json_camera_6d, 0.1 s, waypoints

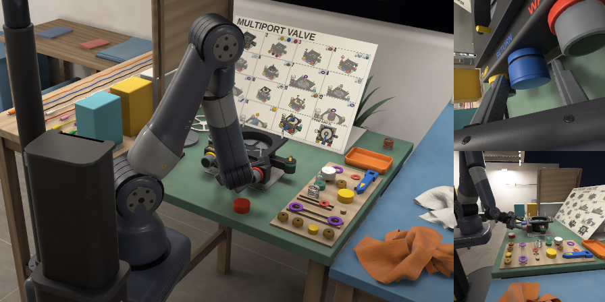R 6 53 1602, -7 0 100, 58 81 4, 54. Base. Camera 870, 4 -88 -48
{"arm": {"position": [0.006, 0.053, 1.602], "rotation": [0.812, -0.581, 0.062, 0.579, 0.814, 0.041], "gripper": 0.054}, "base": [0.000, 0.000, 0.000]}

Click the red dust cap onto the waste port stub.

{"arm": {"position": [0.009, 0.052, 1.580], "rotation": [0.809, -0.584, 0.065, 0.582, 0.812, 0.037], "gripper": 0.054}, "base": [0.000, 0.000, 0.000]}
